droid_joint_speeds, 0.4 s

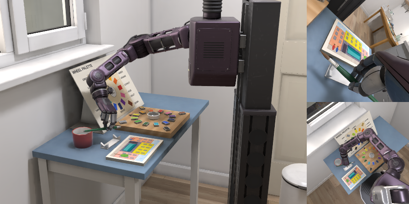R joints 75 32 -103 84 121 -60 -108, 438 -40 66, 14 17 -98, -77 64 0, 8, tips 13 28 105, 21 49 105, 6 48 105, -9 36 47, -18 35 43. Torso joints 631. Base. Camera 131 1308 623, 9 -95 -31, -100 -9 -1

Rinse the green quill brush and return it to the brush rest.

[0.11, -0.43, -0.36, -0.37, 0.11, -0.46, -0.36, 1.00, 0.000, 0.000, 0.000, 0.000, 0.000, 0.000, 0.000, 0.000, 0.000, 0.000, 0.000, 0.000, 0.000, 0.000, 0.000, 0.003, 0.000, 0.000, 0.000]
